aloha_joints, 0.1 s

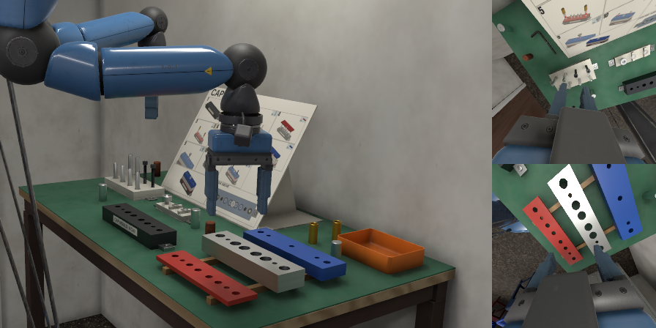R joints 23 -13 107 0 -94 -91, 332 -324 135, 0 0 -100, 92 -38 0, 74. L joints 9 10 93 0 -104 -42, 495 279 202, 0 -1 -100, -54 -84 1, 28. Torso joints 831. Base. Camera -248 -1121 415, 58 78 -21, 81 -59 4
[0.156, 0.183, 1.628, 0.007, -1.812, -0.727, 0.30, 0.406, -0.226, 1.866, 0.000, -1.641, -1.585, 0.79, 0.831, 0.000, 0.000, 0.000]

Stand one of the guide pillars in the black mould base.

[0.220, 0.159, 1.533, -0.002, -1.690, -0.889, 0.30, 0.409, -0.307, 1.816, 0.001, -1.511, -1.833, 0.79, 0.831, 0.000, 0.000, 0.000]
